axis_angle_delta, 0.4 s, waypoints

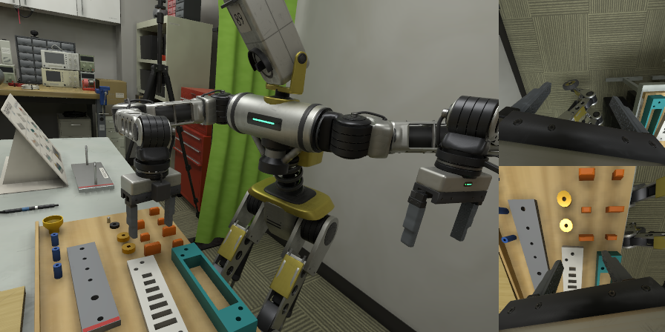R 433 -24 105, 0 -1 -100, -100 4 0, 72. L 170 450 206, 0 0 -100, 86 -51 0, 110. Base. Camera 743 481 441, -74 -60 -30, -65 75 11

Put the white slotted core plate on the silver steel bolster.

right position: 6.1 11.3 -5.1; rotation: 0.03 0.00 -1.00 15.0
left position: 0.0 0.0 0.0
base: 0.0 0.0 0.0
